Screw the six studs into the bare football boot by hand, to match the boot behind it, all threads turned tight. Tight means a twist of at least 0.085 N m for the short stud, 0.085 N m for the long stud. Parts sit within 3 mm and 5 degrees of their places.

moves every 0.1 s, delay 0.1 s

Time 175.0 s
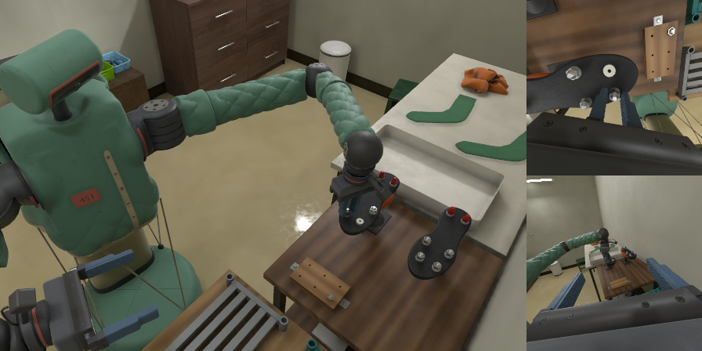C544 R454625323585507553553491416110e338724276 L556687411500600500414500449024e543656534

L499498500500443500500e502498495
L499498500500443499500
L499498500500444499500
L498499501500444500500
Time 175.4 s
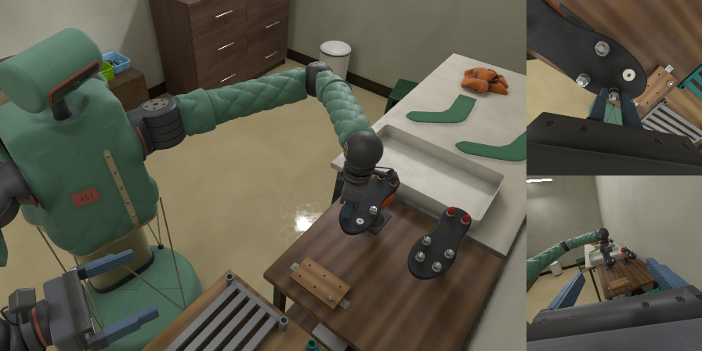C544 R454625323585507553553491416110e338723276 L556687411500600500469500405024e543655534

L499498500500444500500e502498495
L499498500500444500500
L498498500500450500500
L498499501500458500483
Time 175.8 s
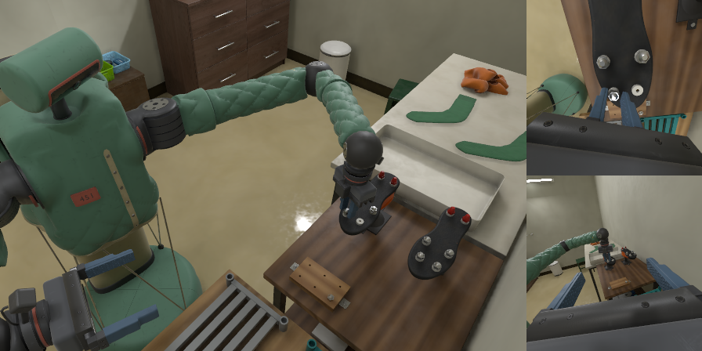C544 R454625323585507553553491416110e338723276 L556687411500600500547500412024e543655534

L499498500500470500500
L499498500500482500500
L499498500500496500500
L499498500500509500500
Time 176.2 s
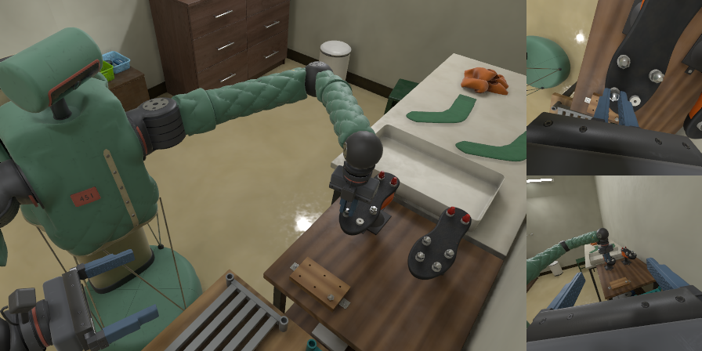C544 R454625323585507553553491416110e338724276 L556687411500600500587500450015e543655534

L499498500500523500500e501496497
L499498500500535499500
L499498500500546499500
L499498500500552500500
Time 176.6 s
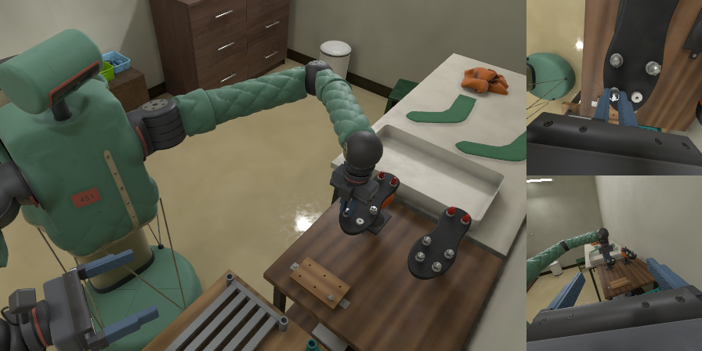C544 R454626323585507553553492416110e338724276 L556687411500600500569500427015e542654534

L499498500500556500500
L499498500500556500500
L499498500499556500500e502500495
L499498500499557500500
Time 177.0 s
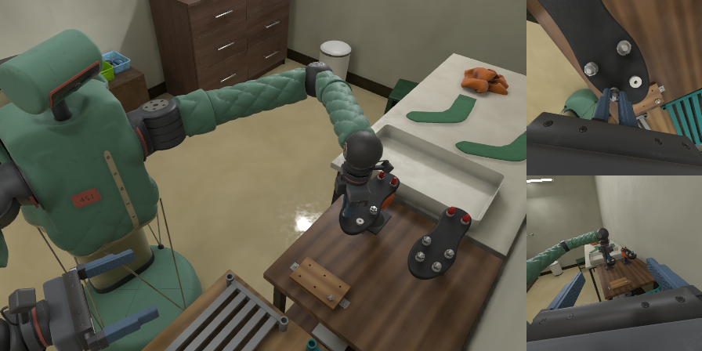C544 R454625323585507553553491416110e338724276 L556687411500600501499501400015e543656534

L499498500500557499500
L499498500500557499500
L499498500500557500500e502500495
L499498500500556500500
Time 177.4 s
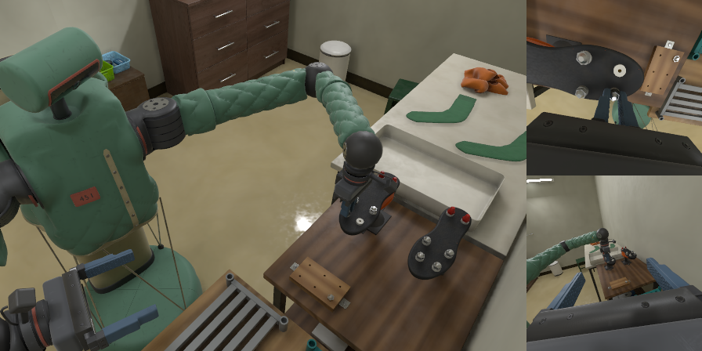C544 R454625323585507553553491416110e337724276 L556687411500600500426500433015e543656534

L499498500500557500500
L499498500500557500500
L499498500500557500500e502499495
L499498500500557500500
